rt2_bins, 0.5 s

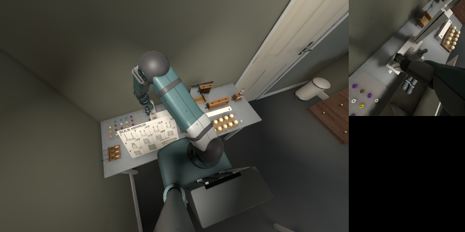R 506 237 246, 0 59 -81, -5 -81 -59, 0, tips 82 71 74, 20 41 112, 5 40 110. Base. Head -18 62. Camera 0 154 1028, 45 -14 -88, -31 -95 0

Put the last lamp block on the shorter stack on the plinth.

0 128 128 128 128 128 128 254 151 113 127 128 129 128 128 128 128 128 128 128 128 128
